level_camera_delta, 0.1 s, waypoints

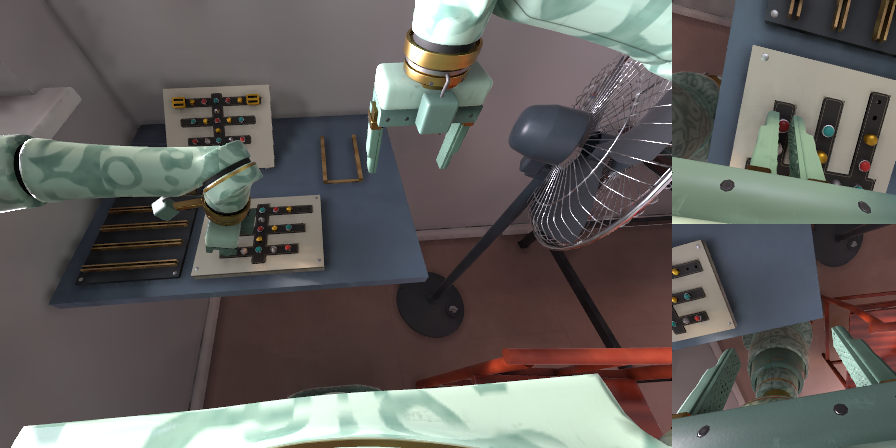R 100 264 282, 0 100 0, 100 0 8, 90. L -215 464 259, -33 95 -2, -8 -1 100, 11. Base. Camera 506, 0 83 55, 100 0 0

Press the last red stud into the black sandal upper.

R499501500499499500500 L497511499501500501489 B500500500
